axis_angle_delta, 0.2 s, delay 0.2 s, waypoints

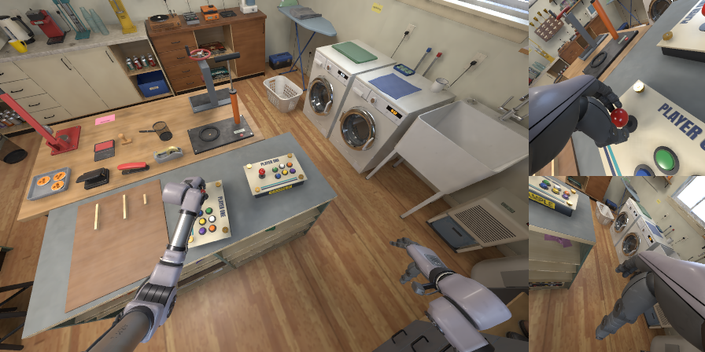R 398 -420 194, 0 0 -100, 100 0 0, 96, tips 15 -12 123, 26 105 124, 5 106 125, -16 106 122, -40 102 103. L 548 382 108, 0 -1 -100, -96 -26 0, 39, tips 15 -20 124, 23 -74 126, 5 -74 125, -11 -40 66, -27 -38 60. Base. Head 11 57. Camera 228 14 855, 53 11 -84, 20 -98 0

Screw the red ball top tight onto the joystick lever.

right position: 0.0 0.0 0.0; rotation: 0.95 -0.32 -0.05 0.1
left position: 0.1 0.0 -0.1; rotation: 0.01 0.01 1.00 47.8; gripper: 4.0; thumb: 0.0 0.0 0.0; index: 0.0 0.0 0.0; middle: 0.0 0.0 0.0; ring: 0.0 0.0 0.0; little: 0.0 0.0 0.0
base: 0.0 0.0 0.0
head: -0.1 0.0
